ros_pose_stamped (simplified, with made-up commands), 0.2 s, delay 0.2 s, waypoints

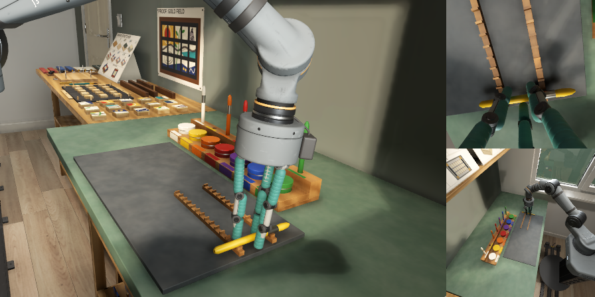R 513 -358 829, -10 1 -99, 87 49 -9, 30. Base. Camera 183 -732 1158, 54 77 -34, 83 -56 5
pose: {position: {x: 0.5132, y: -0.3581, z: 0.8292}, orientation: {x: -0.505, y: -0.862, z: 0.023, w: 0.046}}
gripper: {position: 0.0300}
base: {forward: 0.0000, left: 0.0000, turn_left: 0.000}

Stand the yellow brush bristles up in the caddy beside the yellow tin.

pose: {position: {x: 0.5132, y: -0.3581, z: 0.8291}, orientation: {x: -0.501, y: -0.864, z: 0.024, w: 0.044}}
gripper: {position: 0.0000}
base: {forward: -0.0002, left: -0.0004, turn_left: 0.001}
